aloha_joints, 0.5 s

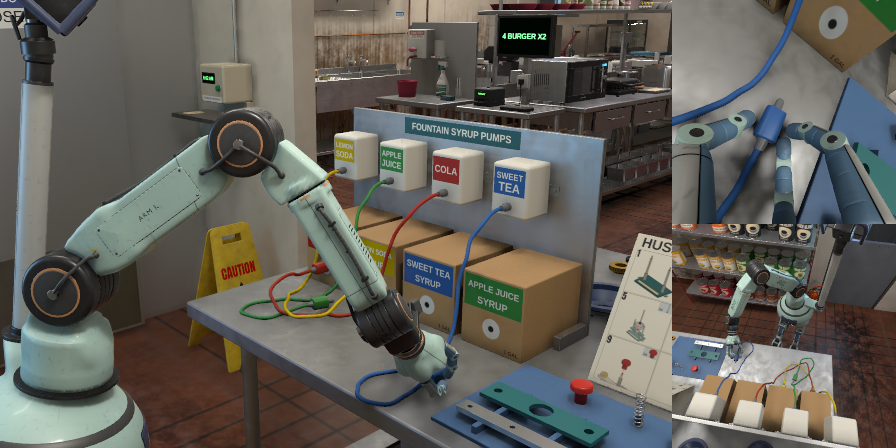R joints 32 38 102 90 40 -42, 559 -200 20, 64 29 -71, 40 -92 -1, 29, tips 0 -45 146, 10 6 146, -10 5 147. Torso joints 249. Camera -120 -1171 655, 42 86 -28, 90 -44 -1
[0.563, 0.671, 1.789, 1.564, 0.697, -0.735, 0.20, 0.000, -0.045, 0.146, 0.010, 0.006, 0.146, -0.010, 0.005, 0.147, 0.249]

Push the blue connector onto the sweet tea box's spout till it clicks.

[0.563, 0.671, 1.789, 1.565, 0.697, -0.735, 0.14, 0.000, -0.038, 0.147, 0.005, 0.003, 0.147, -0.005, 0.003, 0.146, 0.249]
